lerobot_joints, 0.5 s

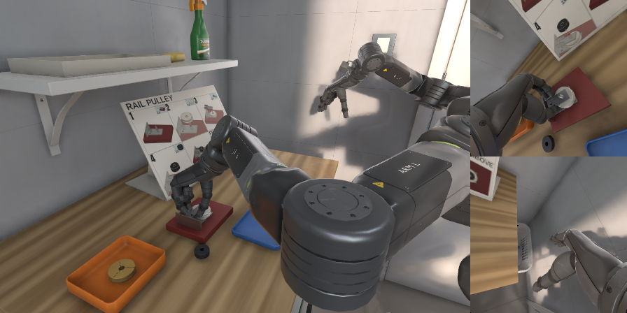R joints 98 28 -65 101 -123 100 -118, 566 -84 184, 0 0 -100, 100 0 0, 96, tips 15 -12 123, 21 106 124, 4 106 125, -13 107 122, -28 104 102. L joints 118 98 -107 115 56 -72 51, 418 545 53, -6 9 -99, -85 -53 0, 21, tips 14 -29 124, 23 -65 125, 6 -65 125, -10 -42 56, -22 -42 51. Torso joints 169. Base. Camera -93 742 419, 79 -48 -39, -52 -86 0
{"right_j1.pos": 98.2, "right_j2.pos": 27.6, "right_j3.pos": -64.6, "right_j4.pos": 100.6, "right_j5.pos": -123.2, "right_j6.pos": 99.7, "right_j7.pos": -117.8, "right_grip.pos": 100, "right_thumb_x.pos": 15.0, "right_thumb_y.pos": -12.0, "right_thumb_z.pos": 123.1, "right_index_x.pos": 21.1, "right_index_y.pos": 105.6, "right_index_z.pos": 124.2, "right_middle_x.pos": 4.0, "right_middle_y.pos": 106.3, "right_middle_z.pos": 125.3, "right_ring_x.pos": -12.5, "right_ring_y.pos": 106.7, "right_ring_z.pos": 121.6, "right_little_x.pos": -28.1, "right_little_y.pos": 104.4, "right_little_z.pos": 102.2, "left_j1.pos": 117.9, "left_j2.pos": 98.4, "left_j3.pos": -106.9, "left_j4.pos": 114.6, "left_j5.pos": 55.6, "left_j6.pos": -71.6, "left_j7.pos": 51.2, "left_grip.pos": 22, "left_thumb_x.pos": 14.2, "left_thumb_y.pos": -29.4, "left_thumb_z.pos": 123.5, "left_index_x.pos": 23.4, "left_index_y.pos": -65.0, "left_index_z.pos": 125.1, "left_middle_x.pos": 5.8, "left_middle_y.pos": -65.2, "left_middle_z.pos": 125.0, "left_ring_x.pos": -10.4, "left_ring_y.pos": -42.0, "left_ring_z.pos": 56.0, "left_little_x.pos": -21.9, "left_little_y.pos": -41.7, "left_little_z.pos": 51.3, "t1.pos": 169.4, "forward.pos": 0.0, "left.pos": 0.0, "turn_left.pos": 0.0}

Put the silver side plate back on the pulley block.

{"right_j1.pos": 98.2, "right_j2.pos": 27.6, "right_j3.pos": -64.6, "right_j4.pos": 100.6, "right_j5.pos": -123.2, "right_j6.pos": 99.7, "right_j7.pos": -117.8, "right_grip.pos": 100, "right_thumb_x.pos": 14.9, "right_thumb_y.pos": -12.0, "right_thumb_z.pos": 123.1, "right_index_x.pos": 21.1, "right_index_y.pos": 105.6, "right_index_z.pos": 124.3, "right_middle_x.pos": 3.9, "right_middle_y.pos": 106.3, "right_middle_z.pos": 125.3, "right_ring_x.pos": -12.6, "right_ring_y.pos": 106.7, "right_ring_z.pos": 121.6, "right_little_x.pos": -28.2, "right_little_y.pos": 104.3, "right_little_z.pos": 102.2, "left_j1.pos": 116.9, "left_j2.pos": 97.2, "left_j3.pos": -106.6, "left_j4.pos": 114.9, "left_j5.pos": 53.8, "left_j6.pos": -73.4, "left_j7.pos": 53.1, "left_grip.pos": 7, "left_thumb_x.pos": 17.2, "left_thumb_y.pos": -48.0, "left_thumb_z.pos": 117.2, "left_index_x.pos": 21.8, "left_index_y.pos": -55.3, "left_index_z.pos": 122.4, "left_middle_x.pos": 5.8, "left_middle_y.pos": -55.3, "left_middle_z.pos": 120.0, "left_ring_x.pos": -10.6, "left_ring_y.pos": -42.2, "left_ring_z.pos": 55.7, "left_little_x.pos": -21.2, "left_little_y.pos": -40.9, "left_little_z.pos": 52.1, "t1.pos": 169.4, "forward.pos": 0.0, "left.pos": 0.0, "turn_left.pos": 0.0}
